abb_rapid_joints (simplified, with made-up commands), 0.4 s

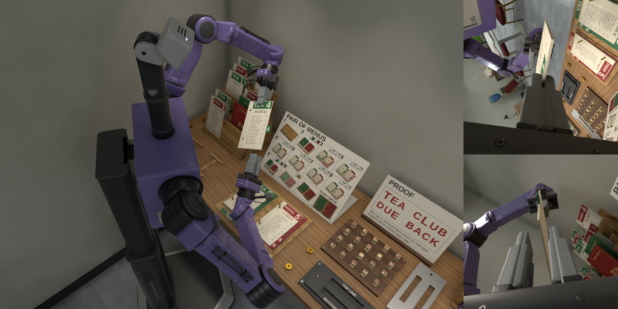R joints 48 42 78 119 90 -65 44, 362 49 282, 44 73 52, 64 16 -76, 22. L joints 147 22 -5 90 66 -121 -34, 438 242 386, -44 -73 -52, 64 15 -76, 2. Torso joints 832. Base. Camera 67 -757 1177, 17 68 -72, 97 -24 0
T_ROB_R: MoveAbsJ [47.8,41.7,78.1,119.3,89.7,-64.6,44.5], v10, fine, tool0;
T_ROB_R: g_MoveTo 21.9;
T_ROB_L: MoveAbsJ [147.5,21.8,-4.7,89.5,66.2,-120.9,-34.0], v10, fine, tool0;
T_ROB_L: g_MoveTo 1.9;
Set_torso [831.8];
Set_base [0.0,0.0,0.0];

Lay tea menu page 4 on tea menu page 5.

T_ROB_R: MoveAbsJ [49.3,37.2,81.0,117.8,93.5,-61.0,40.9], v100, fine, tool0;
T_ROB_L: MoveAbsJ [147.6,21.8,-4.7,89.6,66.2,-120.9,-34.0], v10, fine, tool0;
T_ROB_L: g_MoveTo 0.0;
